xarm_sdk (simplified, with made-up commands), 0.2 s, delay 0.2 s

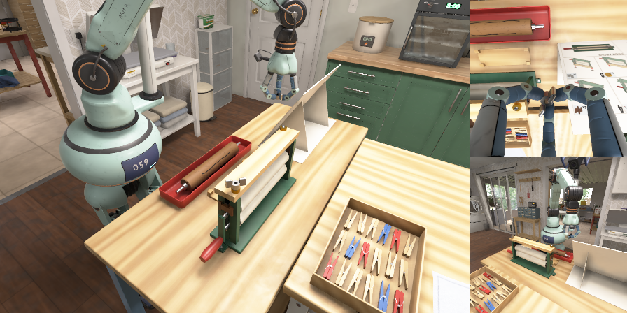R 413 331 247, -3 0 -100, 54 84 -1, 13, tips 0 -17 132, 11 7 132, -12 7 132. Base. Camera 754 -429 598, -45 68 -58, 83 56 2
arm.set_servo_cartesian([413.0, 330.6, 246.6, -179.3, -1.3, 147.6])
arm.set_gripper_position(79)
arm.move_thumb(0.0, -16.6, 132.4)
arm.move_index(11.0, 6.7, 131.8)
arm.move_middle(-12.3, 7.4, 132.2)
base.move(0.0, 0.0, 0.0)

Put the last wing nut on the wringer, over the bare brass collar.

arm.set_servo_cartesian([470.1, 262.3, 241.9, -178.6, -1.0, 135.5])
arm.set_gripper_position(0)
arm.move_thumb(0.0, -9.2, 127.8)
arm.move_index(3.3, 2.5, 126.7)
arm.move_middle(-4.0, -0.3, 126.1)
base.move(0.1, 0.0, 0.0)
